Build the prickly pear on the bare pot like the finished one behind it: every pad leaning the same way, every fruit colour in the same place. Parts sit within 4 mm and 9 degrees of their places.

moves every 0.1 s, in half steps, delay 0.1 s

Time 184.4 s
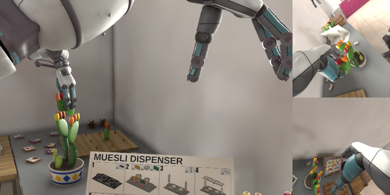C512 R539519387510599497595490472119t521486652i530630654m506630655e421523344 L411588603506600506456497590009t522457653i534426655m509428654e295504650

L484498471499566504500e559488502
L489498477501566504500e564490501
L492502482501566502500e566492500
L496502484500566502500e571492497
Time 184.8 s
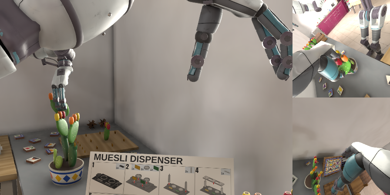C512 R539519387510599497595490472119t521486652i530630654m506630655e421523344 L407587597508600503504497600009t522457653i534426655m509428654e306502650

L497504487501566502500e571494495
L499504487502568500500e572494493
L500510490501566502500t501491497i499506498e572496491
L502514490501564502500e573498489
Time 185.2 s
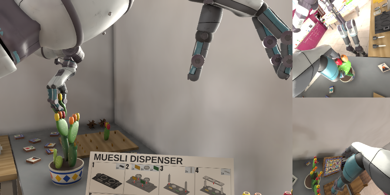C512 R539519387510599497595490472119t521486652i530630654m506630655e421523344 L407588594509600499551496586009t522457653i534426655m509428654e320501648

L504516493502562500500e567496488
L503522495502552500500e556500489
L503522497501542502500e546502491
L502524499501530502500
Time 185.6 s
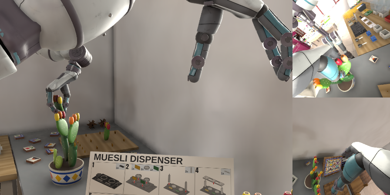C512 R539519387510599497596490472119t521486652i530630654m506630655e421523344 L407592593508600496581496558009t522457653i534426654m509428654e332501646

L500524498502518500500
L500516498
L500508500500502500500
hold
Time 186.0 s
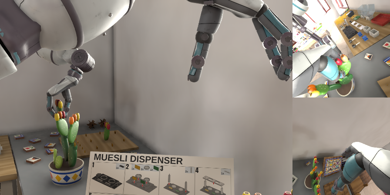C512 R539519387510599497596490472119t521486652i530630654m506630655e421523344 L407596593507600495588496548009t522457653i534426654m509428654e335502646

hold
hold
hold
hold
L502504500501506502500
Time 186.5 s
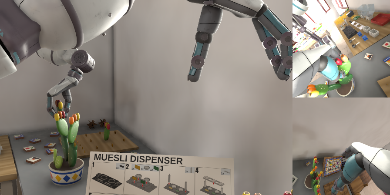C512 R539519387510599497596490472119t521486652i530630654m506630655e421523344 L407596593507600495588496548009t522457653i534426654m509428654e335502646

L502510499503512505500
L502512499
L502510499
L499510498
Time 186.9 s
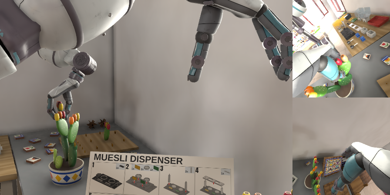C512 R539519387510599497596490472119t521486652i530630654m506630655e421523344 L408598592504600496590498543009t522457653i534426654m509428654e338503645

L497512495
L500514498500502500500
L504516501500502502500
L504514501
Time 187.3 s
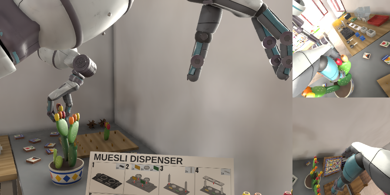C512 R538519387510599497595490472119t521486652i530630654m506630655e421523344 L408601592504600496591498542009t522457653i534426654m509428654e339504644

L502512500e507498498
L502506500
L500502500
hold
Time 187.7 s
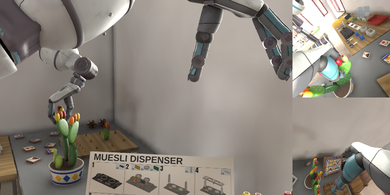C512 R539519387510599497595490472119t521486652i530630654m506630655e421523344 L408603592504600496591499542009t522457653i534426654m509428654e341504644

hold
hold
Lt500493498i499504499m500504499
L500502500t500498500i500502500m500501500
Lt500501500i500499500m500499500
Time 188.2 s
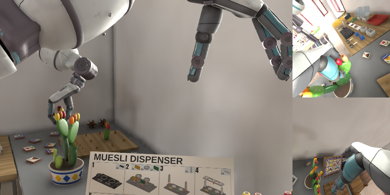C512 R539519387510599497596490472119t521486652i530630654m506630655e421523344 L408603592504600496591499542010t522457653i534426655m509428655e340504644

L500500500
Li500499500m500499500
L500496500t500501500i500499500m500499500
L500488500t500503500i500497500m500497500
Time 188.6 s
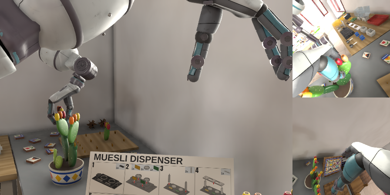C512 R539519387510599497596490472119t521486652i530630654m506630655e421523344 L408603592504600496591499542013t522459653i534425655m509427655e340504644

L500478500t500507500i500493500m500492500
L500460500t500510500i500491500m500489500
L500444498
L500432500e487470503
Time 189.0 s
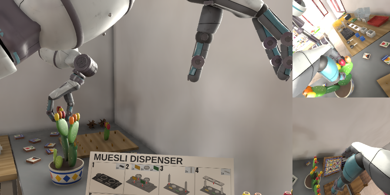C512 R539519387510599497596490472119t521486652i530630654m506630655e421523344 L408597592504600496591498542029t521467653i534417655m509418655e338502644

L501428502500498500500e485468502
L504434507500490502500e485474502
L509446513498482501500
L517466523498472500500
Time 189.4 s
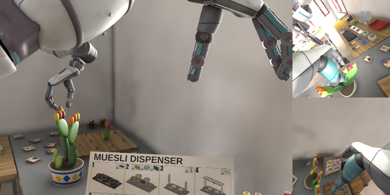C512 R539519386510599497595490472119t521486652i530630654m506630655e421523344 L409582593504600496588499547034t521469653i534415655m509415655e335496645

L523482532500460500500
L525498541500448500500e474504506
L526510544498438500500e467506508
L524516545498434500500e458510510
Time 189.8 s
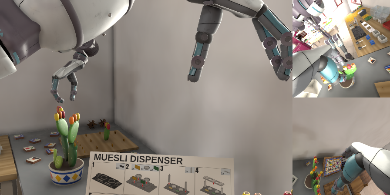C512 R539519387510599497596490472119t521486652i530630654m506630655e421523344 L414579600505600497568499573034t521469653i534415655m509415655e329497647

L518522544500430500500e452516511
L513522538500430498500e440514510
L504524532499430498500e432514510
L493526527499428498500e421516509
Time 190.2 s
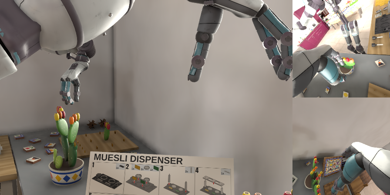C512 R539519387510599497595490472119t521486652i530630654m506630655e421522344 L418583609505600500523499597034t521469653i534415655m509415655e318500649

L486526523500428498500e414516507
L482522522500430498500e408514504
L478522523499430498500e409514500
L479526528499428498500e408514498
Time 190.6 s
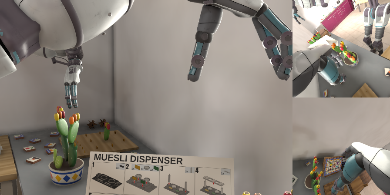C512 R539519387510599497595490472119t521486652i530630654m506630655e421523344 L415589614504600503471498596034t521469653i534415655m509415655e300503650

L485526533501428496500e419514494
L495530546500430498500e435514494
L506530559500430498500e454510495
L519538573500430498500e478508497
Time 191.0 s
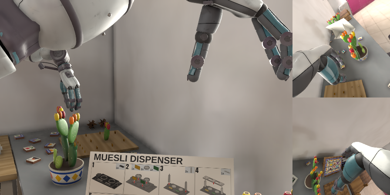C512 R538519386510599497595490472119t521486652i530630654m506630655e421523344 L413594623502600504426499567034t521469653i534415655m509415655e287505649

L533538584501432496500e500502500
L545540594501436496500
L552546599500438498500
L562540606502440499500
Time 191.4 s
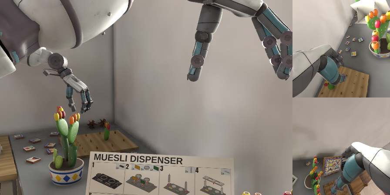C512 R538520387510599497596490472119t521486652i530630654m506630655e421523344 L420603642500600504403499524034t521469653i534415655m509415655e292505649

L566544609502444499500
L568548610502446499500
L568548608504448499500
L563546596504456499500
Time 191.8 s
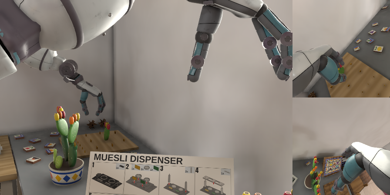C512 R539519387510599497595490472119t521486652i530630654m506630655e421523344 L434613665498600503402499482034t521469653i534415655m509415655e310507650

L552546579504466499500
L535540552504476499500
L521530530505486497500
L511516515
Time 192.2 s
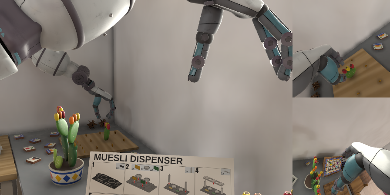C512 R539519387510599497596490472119t521486652i530630654m506630655e421523344 L444622679497600503408499460034t521469653i534415655m509415655e323511648

L504508507502498499500
hold
hold
hold
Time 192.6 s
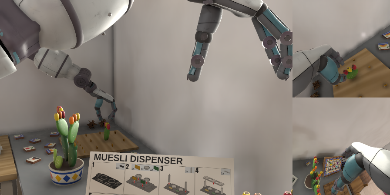C512 R539519387510599497595490472119t521486652i530630654m506630655e421523344 L445624681498600504409500458034t521469653i534415655m509415655e325512648

hold
hold
L498520500500500502500t500497500i500502500m500502500
L499544498500502502500t500494500i500506500m500505500
